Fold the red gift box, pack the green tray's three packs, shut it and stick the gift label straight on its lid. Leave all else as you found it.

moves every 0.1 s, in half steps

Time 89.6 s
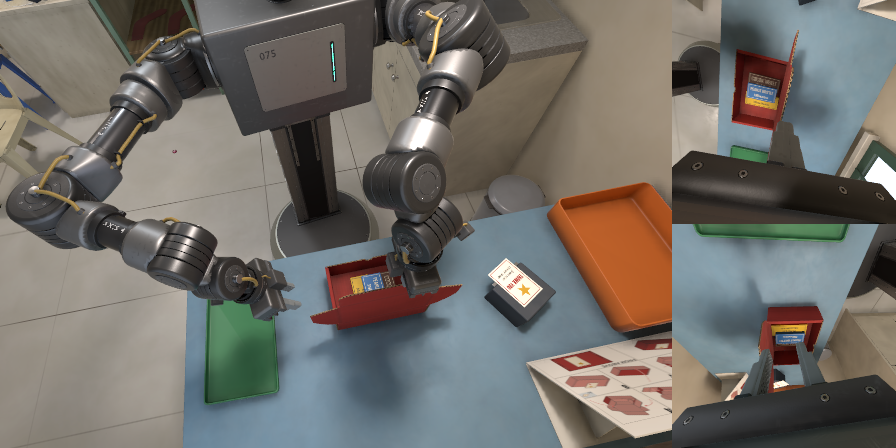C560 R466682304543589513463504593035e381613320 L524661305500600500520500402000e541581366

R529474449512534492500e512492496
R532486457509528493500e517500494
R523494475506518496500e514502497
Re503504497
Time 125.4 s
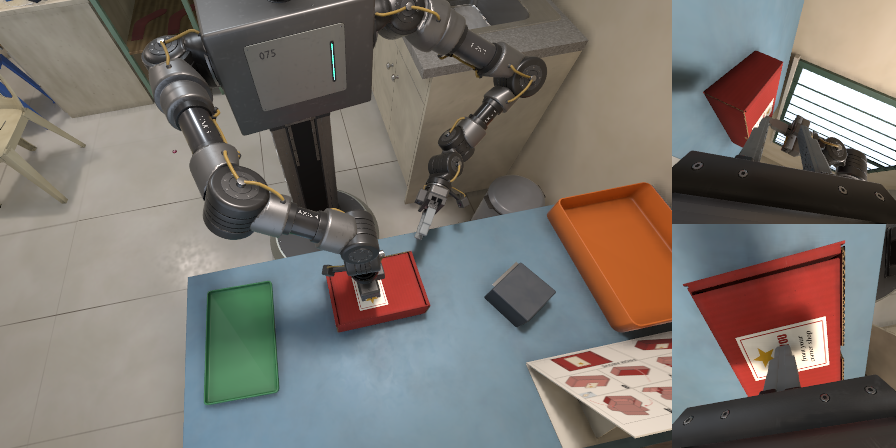C560 R508722323508600502479500598000e449623328 L543705352461521410506403475040e612659448

L550486509e521458519
R501496503 L528492505e512474507
R498484510 Le505492504
R493482534
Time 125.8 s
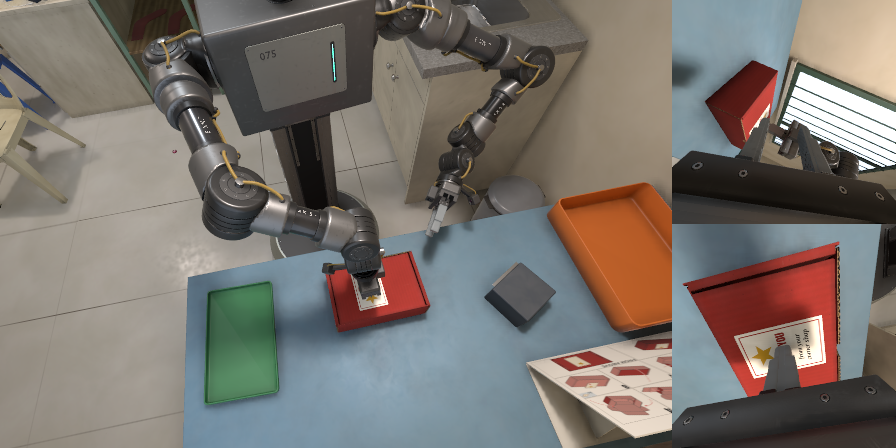C560 R508720324508600502479500598000e448622328 L550703353461521410506403475040e615654451

R487490555
R489510545
R493526523
R498524506
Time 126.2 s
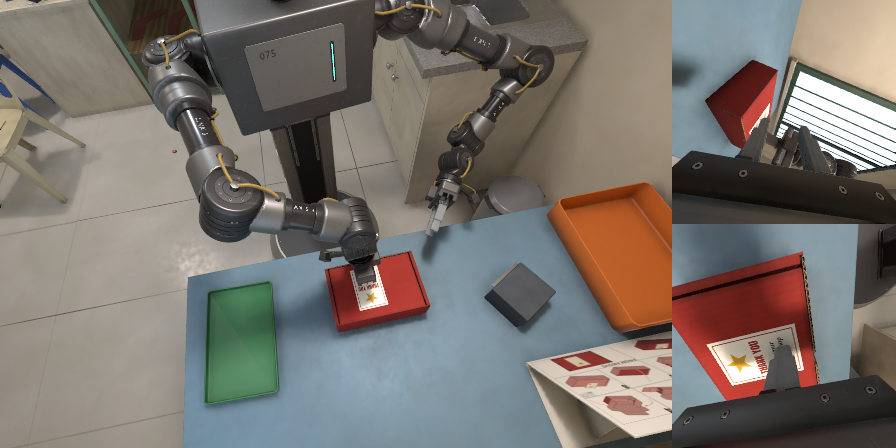C560 R506722332509600502479500598000e446623327 L550703354461521410506403475040e615654451

hold
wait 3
L501502496
hold
hold
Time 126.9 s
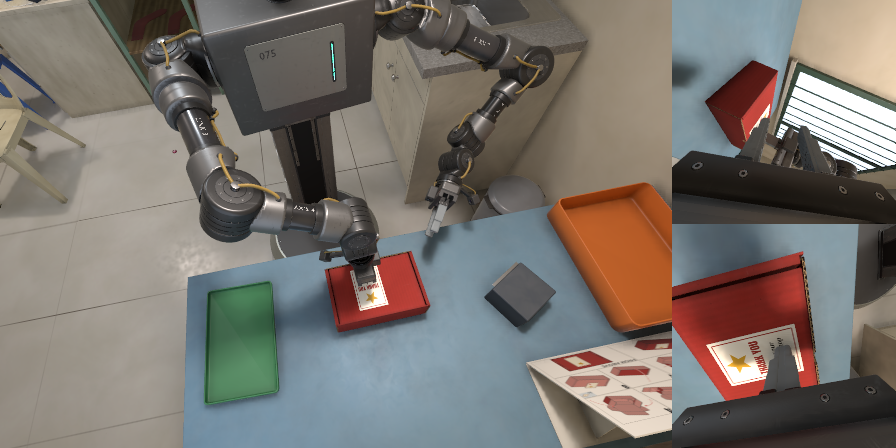C560 R506722332508600502479500598000e447624327 L550703353461521410506403475040e615654451

hold
R500482500
R500456500501500498540e490462494
R493426495501500496540
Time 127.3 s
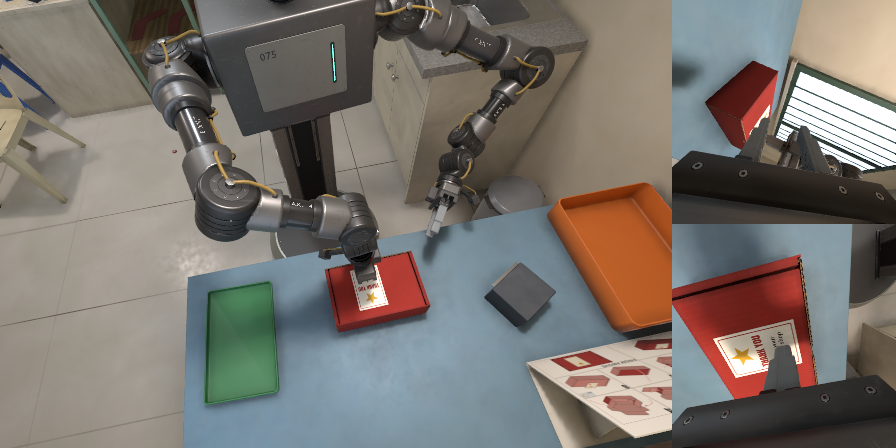C560 R506718332509600502479500598000e446620327 L550704353461521410506403475040e615654451

R481412495501500496540
R457416489501500496540
R436430483501500496500
R419448477501500496500
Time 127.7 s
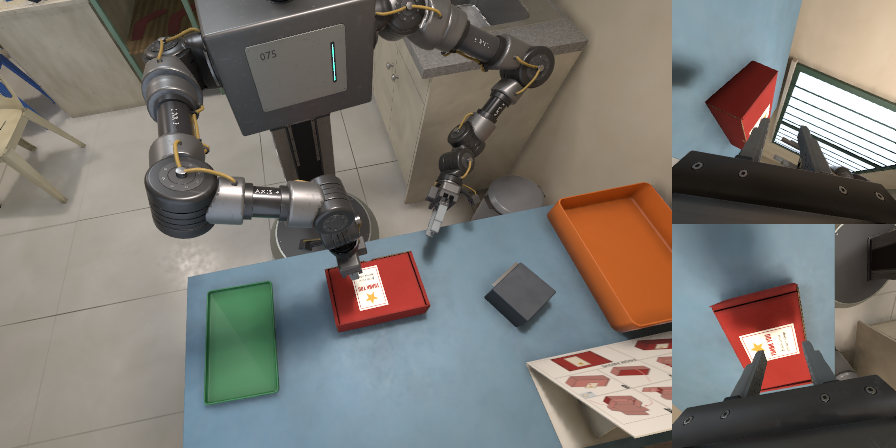C560 R496700330512599503479500598051e434608322 L550704353461521410506403475040e615654451

R411462474501500496500e399464477
R405468473501500496500
R405468473
R409468475501500498500
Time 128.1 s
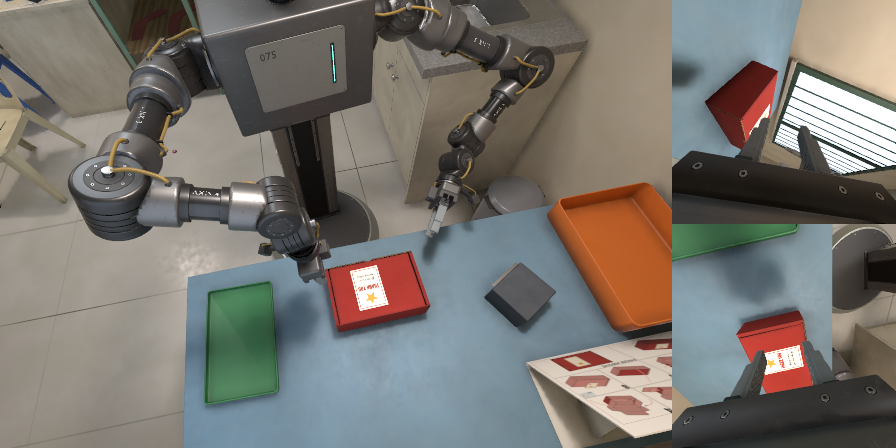C560 R476693324515599503479500598051e412602319 L550703353461521410506403475040e615654451

R413472476501500496500
R428478480
R448482486
R472490493
